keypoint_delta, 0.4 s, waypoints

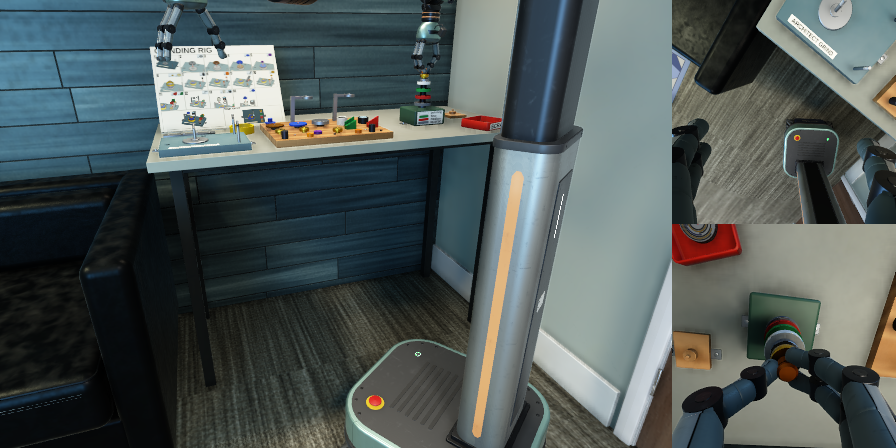R 308 91 1567, -4 100 -1, -88 -4 -47, 4, tips 0 -11 144, 12 9 145, -12 10 145. L -310 19 1002, 0 100 0, 62 0 79, 126, tips 0 75 145, 12 -74 147, -12 -74 147. Base. Camera 1124, 0 39 92, 100 1 0

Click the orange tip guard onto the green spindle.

R500517499496499496504500500t500520490i500485493m500484493 L500500502499500499499500499 B500500500
